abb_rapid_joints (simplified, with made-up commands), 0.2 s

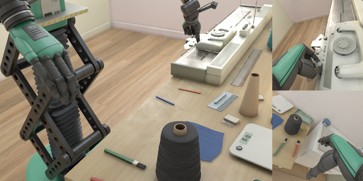R joints 84 90 -92 131 -126 56 -128, 421 -308 287, 0 0 -100, 100 0 0, 96, tips 15 -12 123, 21 106 124, 4 106 125, -13 107 122, -28 104 102. L joints 18 82 -57 90 44 -74 160, 287 614 72, 20 15 -97, 61 -79 0, 1, tips 14 -35 123, 16 -59 124, 7 -44 70, -10 -40 62, -21 -40 56. Torso joints 329. Camera 897 -634 586, -54 68 -50, 79 61 -4
T_ROB_R: MoveAbsJ [83.9,90.0,-92.0,130.5,-125.6,55.8,-128.2], v10, fine, tool0;
T_ROB_R: g_MoveTo 96.0;
T_ROB_R: Set_thumb [15.0,-12.0,123.1];
T_ROB_R: Set_index [21.1,105.6,124.2];
T_ROB_R: Set_middle [4.0,106.3,125.3];
T_ROB_R: Set_ring [-12.5,106.7,121.6];
T_ROB_R: Set_little [-28.1,104.4,102.2];
T_ROB_L: MoveAbsJ [17.7,81.7,-56.9,90.5,43.9,-73.8,160.1], v10, fine, tool0;
T_ROB_L: g_MoveTo 1.4;
T_ROB_L: Set_thumb [13.6,-34.8,123.3];
T_ROB_L: Set_index [15.9,-58.5,124.2];
T_ROB_L: Set_middle [6.5,-43.9,69.6];
T_ROB_L: Set_ring [-9.5,-40.1,61.8];
T_ROB_L: Set_little [-21.1,-39.7,56.0];
Set_torso [328.6];

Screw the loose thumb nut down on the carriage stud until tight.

T_ROB_L: MoveAbsJ [16.5,83.7,-57.6,92.3,41.8,-70.2,158.4], v40, fine, tool0;
T_ROB_L: g_MoveTo 0.0;
T_ROB_L: Set_thumb [18.7,-64.7,109.4];
T_ROB_L: Set_index [21.3,-31.2,110.6];
T_ROB_L: Set_middle [6.5,-43.9,66.6];
T_ROB_L: Set_ring [-9.5,-40.1,58.8];
T_ROB_L: Set_little [-20.9,-39.6,54.7];
